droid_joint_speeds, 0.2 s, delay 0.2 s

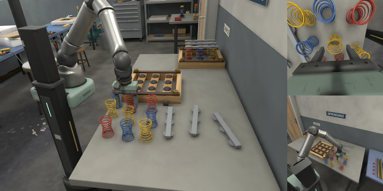R joints 76 35 -41 111 31 46 32, -104 -456 106, 0 0 -100, -25 97 0, 73. Torso joints 489. Base. Camera -841 -911 628, 79 39 -48, 41 -91 -6

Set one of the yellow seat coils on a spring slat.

[0.02, 0.04, 0.03, 0.01, 0.04, -0.04, -0.02, 0.33, 0.000, 0.000, 0.000, 0.00]
